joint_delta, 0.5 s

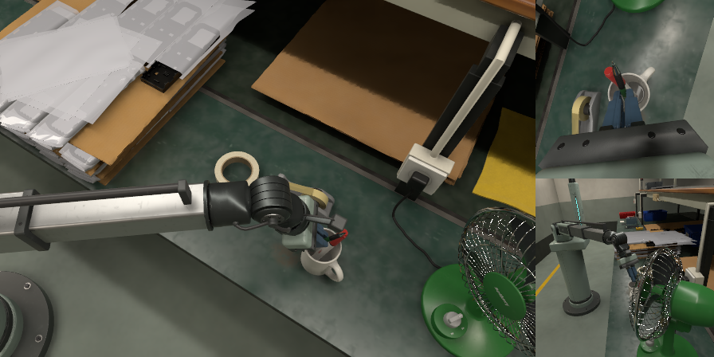R joints -37 93 236 254 0 -63 -168, 931 653 121, 40 29 -87, 44 -89 -10, 9. Camera 984 319 909, -24 44 -87, 85 53 3

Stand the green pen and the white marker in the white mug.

R501486499499501515499491
